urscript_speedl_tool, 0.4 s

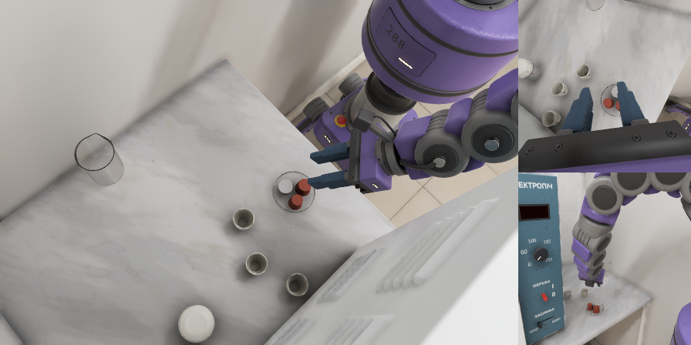R 168 689 248, -68 73 4, 14 8 99, 38. Camera 1704, 9 94 33, 100 -9 0

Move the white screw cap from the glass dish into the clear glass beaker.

speedl(in_tool([-0.059, 0.013, 0.146, -0.14, -0.10, -0.09]), a=5)
rq_move(153)
